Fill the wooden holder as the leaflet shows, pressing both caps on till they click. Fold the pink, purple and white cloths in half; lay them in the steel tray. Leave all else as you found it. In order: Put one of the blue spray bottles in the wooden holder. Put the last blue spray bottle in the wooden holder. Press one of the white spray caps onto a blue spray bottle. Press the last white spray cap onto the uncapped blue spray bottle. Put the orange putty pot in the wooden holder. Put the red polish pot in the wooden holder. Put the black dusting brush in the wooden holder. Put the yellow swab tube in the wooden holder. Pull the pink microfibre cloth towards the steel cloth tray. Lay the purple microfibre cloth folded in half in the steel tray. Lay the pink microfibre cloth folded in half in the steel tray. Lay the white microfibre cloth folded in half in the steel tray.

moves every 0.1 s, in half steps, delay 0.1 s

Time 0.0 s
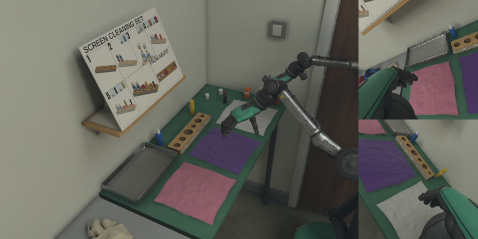C535 R604722590499600500400499509096t515488623i521606624m504606625r487607622l472604602e712682587 L549697499500600500600500490096t515512623i521394624m504394625r487393622l472396602e620679432

hold
R500504500 L500504500
R500516500e500516498 L500516500e507524511
R500530500e500534498 L500532500e510548516
R502546500e500548498 L502548500e510564518
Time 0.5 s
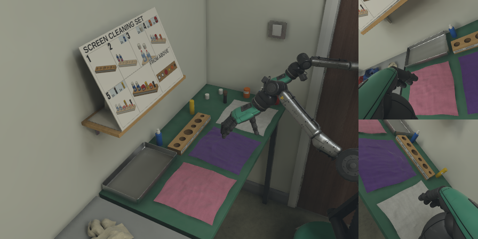C535 R604726590500600500400500509096t515488623i521606624m504606625r487607622l472604602e712685586 L549701499500600500599500490096t515512623i521394624m504394625r487393622l472396602e621683433

R500554500e499550496 L500554500e510566514
R500554500e499548496 L500552500e509562512
R500546500e497546497 L500546500500500500500e505556511
R500542500500500500500e498544499 L500544500e502554510
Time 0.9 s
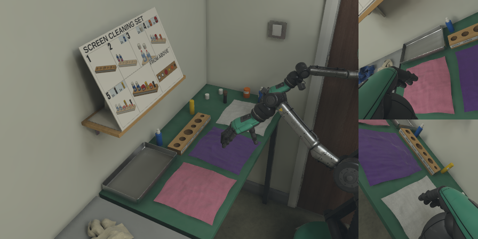C535 R604737590500600500400500509096t515488623i521606624m504606625r487607622l472604602e713695585 L549712499500600500600500490096t515512623i521394624m504394625r487393622l472396602e623696436

R500540500e498544499 L500542500e502554510
R500542500e500544498 L500542500e502554510
R500540500e500544498 L500540500e500554510
R500542500e500544498 L500542500e503556512
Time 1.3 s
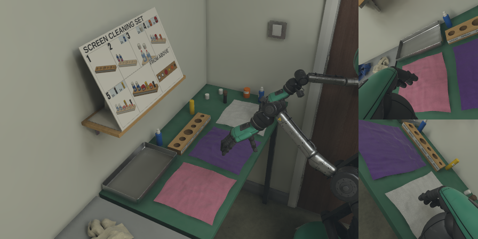C535 R604746590500600500400500509096t515488623i521606624m504606625r487607622l472604602e712704585 L549721499500600500600500490096t515512623i521394624m504394625r487393622l472396602e624708438

R500540500e499544496 L500540500e503556514
R500532500e500542498 L500528500e500552516
R500516498e500532498 L500514500e500538516
L500502500e503518512
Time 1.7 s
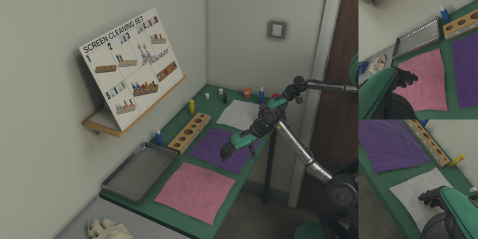C535 R604752590500600500400500509096t515488623i521606624m504606625r487607622l472604602e712711585 L549727499500600500599500490096t515512623i521394624m504394625r487393622l472396602e624716440

hold
hold
hold
hold
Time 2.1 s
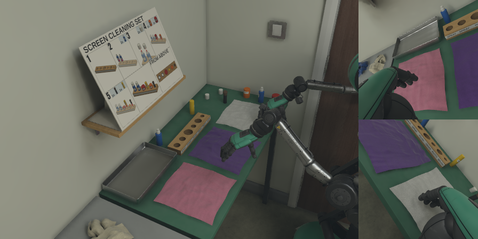C535 R604752590500600500400500509096t515488623i521606624m504606625r487607622l472604602e712713585 L549727499500600500599500490096t515512623i521394624m504394625r487393622l472396602e624718442

hold
R500500500 Li501500500r500508501l500501501
Li502500500m501500500r500538496l502520507
Lm502500500r502563471l505552498
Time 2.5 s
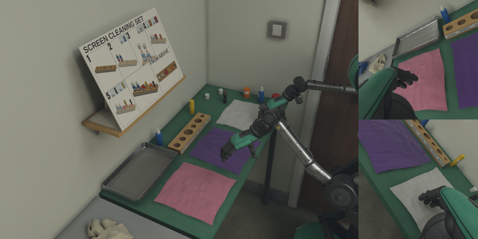C535 R604752590500600500400500509096t515488623i521606624m504606625r487607622l472604602e712713585 L549727499500600500599500490096t515512623i522395624m504394625r487406623l472400605e624718442

Li502500500r502554450l507563471
Lr502528451l505542452
Lr501505472
Ll500500482
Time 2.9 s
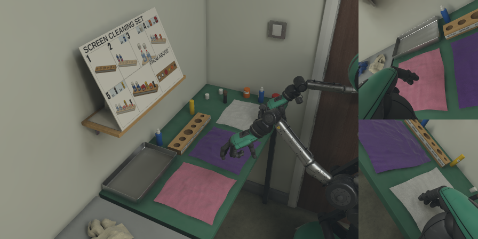C535 R604752590500600500400500509096t515488623i521606624m504606625r487607622l472604602e712713585 L549727499500600500599500490096t515512623i524395624m506394625r489460572l479462570e624718442

Lr500499497
Ll501500498
Ri501500500r500492501l500499501 Lr500500499
Ri502500500m501500500r500462496l502480507
Rm502500500r502437471l505448498
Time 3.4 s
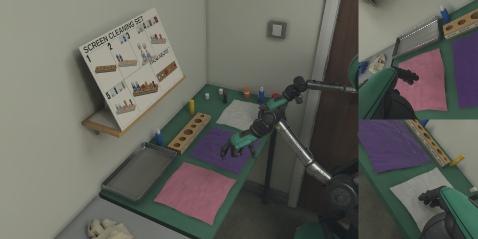C535 R604752590500600500400500509096t515488623i522605624m504606625r487602622l472603603e712713585 L549727499500600500599500490096t515512623i524395624m506394625r490460566l479461560e624718442

Ri502500500m502500500r502446450l507437471
Rr502473451l505458452
Rr501495472
Rl500500482
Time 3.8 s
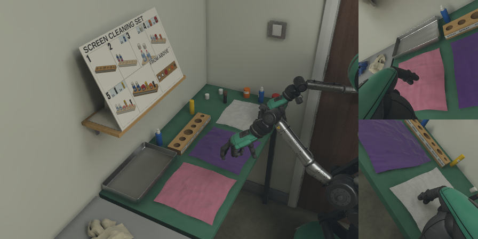C535 R604752590500600500400500509096t515488623i524605624m506606625r489540572l479538570e712713585 L549727499500600500599500490096t515512623i524395624m506394625r490460566l479461560e624718442

hold
Rr500500498l501500498 B501500499
Rr500500499 B505501495
B512502490
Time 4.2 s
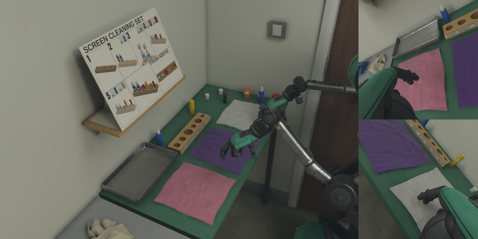C535 R604752590500600500400500509096t515488623i524605624m506606625r490540567l479539560e712713584 L548727499500600500599500490096t515512623i524395624m506394625r490460566l479461560e623718442

B518504484
B524505480
B529505475
B534505471
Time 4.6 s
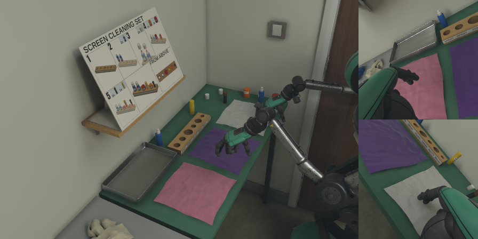C535 R601752593500600500401500514096t515488623i524605624m506606625r490540566l479539560e708713582 L541727505500600500599500485096t515512623i524395624m506394625r490460566l479461560e612718444

B538506467
B541507464
B544508462
B546508460
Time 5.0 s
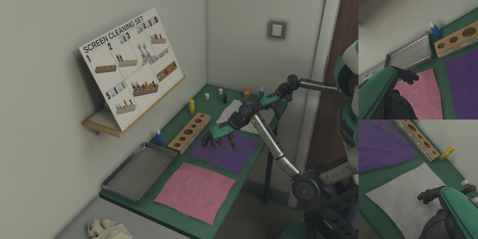C535 R595752600500600500403500524096t515488623i524605624m506606625r490540566l479539560e701713578 L528727518500600500597500476096t515512623i524395624m506394625r490460566l479461560e591718451

B547508460
B546507460
B545507461
B543507462
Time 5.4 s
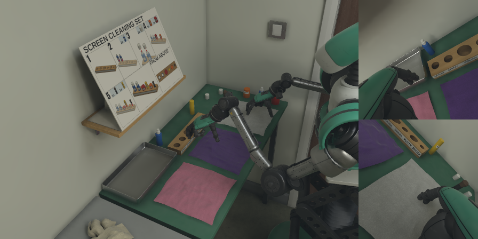C535 R589752608500600500406500535096t515488623i524605624m506606625r490540566l479539560e692713575 L512727534500600500594500465096t515512623i524395624m506394625r490460566l479461560e568718461

B541507464
B537506467
B533506471
B528505476
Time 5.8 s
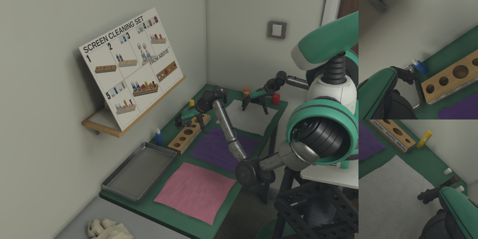C535 R585752616500600500410500544096t515488623i524605624m506606625r490540566l479539560e684713573 L501727551500600499589499455096t515512623i524395624m506394625r490460566l479461560e551718472

B523504480
B517503485
B511502491
hold
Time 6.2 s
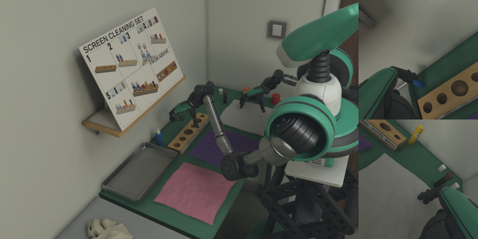C535 R584752621500600500413500549096t515488623i524605624m506606625r490540566l479539560e681713572 L496728560500600499587499451096t515512623i524395624m506394625r490460566l479461560e542718477

hold
hold
hold
hold
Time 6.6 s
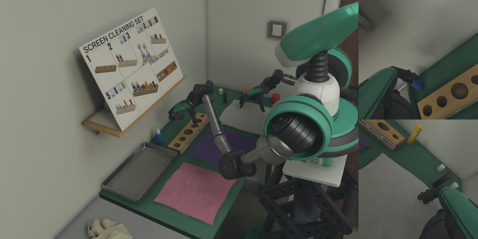C535 R584752621500600500413500549096t515488623i524605624m506606625r490540566l479539560e680713572 L496727560500600499587500450096t515512623i524395624m506394625r490460566l479461560e542718477

hold
R503494503502500500500t500505501i500492501m500494500 L495502503498504500500t500495501i500509501m500506500
R505488505504500499500t500511501i500486501m500489500 L494504508499506502500t500489501i500514501m500511500e485490495
R508484508503500497500t500511501i500486501m500488500 L490506511497508503500t500489501i500514500m500512500e477486491
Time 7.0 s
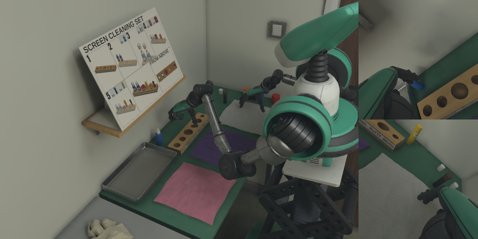C535 R584752621500600500413500549096t515489623i524603625m506605625r490540566l479539560e681713572 L496728560500600499586499450096t515511623i524397625m506395625r490460566l479461560e542718477

R509482510505500497500t500513500i500489500m500488500 L484510510497510505500t500487500i500511500m500512500e475486491
R509480512505500497500t500512500i500489500m500488500 L483512514495514505500t500488500i500511500m500512500e476486495
R510480514507500496500t500513500i500491500m500488500 L481514515495516505500t500487500i500506500m500512500e476484495
R512478516507500494500t500506500i500496500m500495500 L479512517495516505500t500494500i500505500m500505500e472478494
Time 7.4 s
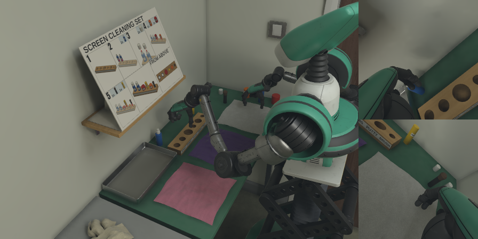C535 R586748624502600504413500549064t515506624i524584626m506587625r490540566l479539560e681711573 L492730563496600496582501442064t515494624i524416625m506413625r490460566l479461560e536714476

R514478517509500494500t500505500i500498500m500495500 L477514516495518505500t500496500m500505500e468474493
R515478519509500494500t500504500i500497500r500500499l500500499 L477516516493520506500t500496500i500504500m500502500l500500499e468472495
R513478522509502496500t501517498i499491499m500491498r500500498l500500498 L475516516494520508500t501483498i499509499m500509498r500500498l500500498e477478499
R514482523509502494500t500503500i500498500m500498500r500501500l500500499 L476516518494520508500t500497500i500502500m500502500r501500500l500500499
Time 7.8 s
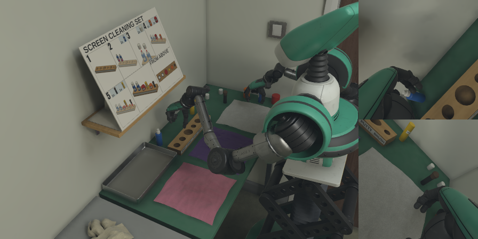C535 R589744627505599510413500549054t515513624i524581626m506581625r490540566l479539560e682710575 L488733566492599492574500433054t515488624i524419625m506418625r490460566l479461560e531710475

R516486523511500493500t500497500i500502500m500501500r500500501l500500501 L476518518494520508500t500503500i500497500m500499500r500500501l500500501
R516490525509500494500l500500501 L476516518494522508500r500500501l500500501
R516494525507500496500i500503500 L477516516494522508500i500497500
R516498525505500497500 L477516514495518505500
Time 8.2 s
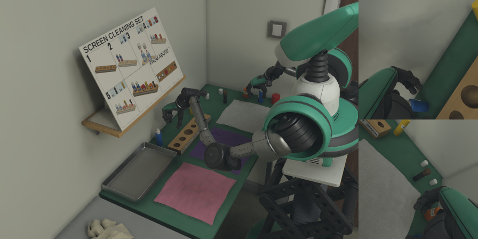C535 R592741633510598516413500550049t515515624i524579626m506580625r490540566l479539560e683708576 L483736569486598489564500423050t515485624i524420625m506420625r490460566l479461560e529707477

R516500523505500497500t500499500 L476516510495514505500
R516498523 L474514504497510505500
R516498525504500499500 L473512498499508504500
R514498523 L473512492499506502500
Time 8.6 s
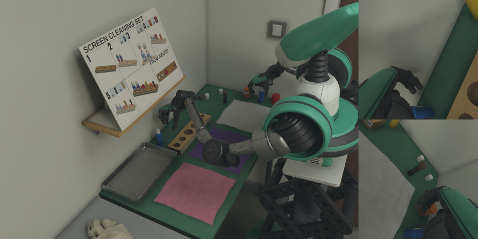C535 R595740638512597520413500550052t515513624i524581625m506580625r490540566l478539560e683708576 L477739571481597487555500416052t515487624i524419625m506419625r490460566l478461560e528704479

R513500520504500499500 L473512488500506502500
R510498518 L474510488500504502500
R510500516501500498500 L478508487
R508498515 L483506490498502500500
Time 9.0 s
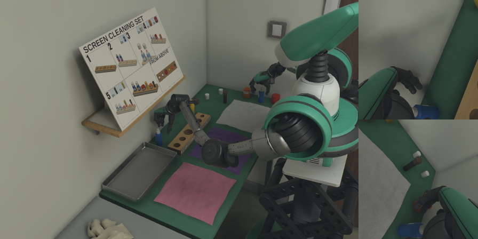C535 R598740643512597522413500550052t515513624i524581625m506580625r490540566l478539560e684707577 L471742569478597487552500414052t515487624i524419625m506419625r490460566l478461560e526704477

R507500511 L486506491498504500500
R503500505502500500500 L491504496
hold
hold
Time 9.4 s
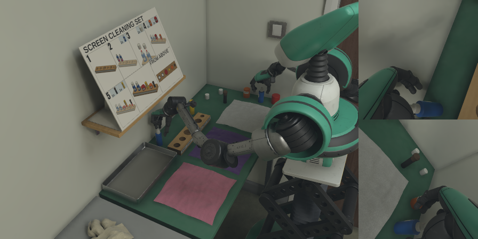C535 R599741645513597522413500550052t515513624i524581625m506580625r490540566l478539560e684707577 L469743568478597487550499413052t515487624i524419625m506419625r490460566l478461560e526703477

R500498500
hold
hold
R500504502 L498502499
R503508505 L495506495
